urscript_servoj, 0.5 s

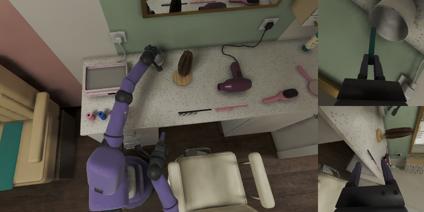R joints 92 7 -67 120 -127 61 -41, 303 187 137, 27 86 -43, 25 37 89, 47. L joints -21 120 -17 34 -61 35 -113, 315 704 149, 28 79 -54, -88 -2 -48, 13. Torso joints 232. Camera 272 21 1018, 4 35 -93, 99 -11 0
servoj([1.6069, 0.1269, -1.1780, 2.0868, -2.2083, 1.0668, -0.7183]) # right
rq_move(79) # right
servoj([-0.3710, 2.0952, -0.2985, 0.5934, -1.0581, 0.6033, -1.9751]) # left
rq_move(207) # left
set_torso([0.232])

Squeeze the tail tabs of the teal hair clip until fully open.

servoj([1.6066, 0.1268, -1.1782, 2.0860, -2.2080, 1.0658, -0.7193]) # right
servoj([-0.3232, 2.0994, -0.3878, 0.6923, -1.1034, 0.5381, -1.8799]) # left
rq_move(255) # left
